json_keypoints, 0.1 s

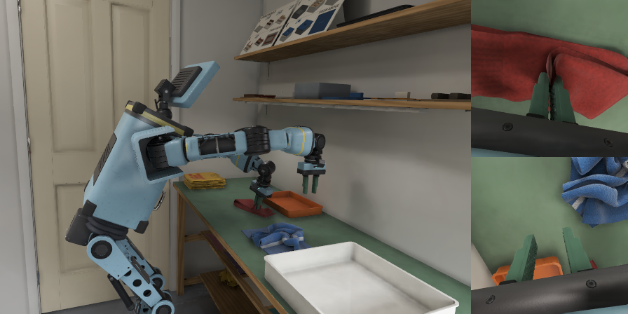R 659 -324 982, -1 0 -100, -100 0 1, 34. L 573 -20 825, -8 24 -97, -35 90 25, 5. Base. Camera -155 -1409 1341, 39 90 -17, 92 -39 4
{"right": {"points": [660.3, -323.5, 1101.9, 686.2, -323.7, 981.6, 631.7, -324.0, 982.2]}, "left": {"points": [582.0, -49.3, 940.7, 568.4, -9.1, 827.8, 577.2, -31.4, 821.5]}, "base": [0.0, 0.0, 0.000]}

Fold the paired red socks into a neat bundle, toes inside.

{"right": {"points": [660.4, -323.5, 1101.9, 696.9, -323.8, 981.4, 621.2, -324.1, 982.3]}, "left": {"points": [579.7, -48.4, 946.5, 562.6, 6.0, 836.3, 585.5, -51.0, 822.6]}, "base": [-0.1, 0.0, 0.000]}
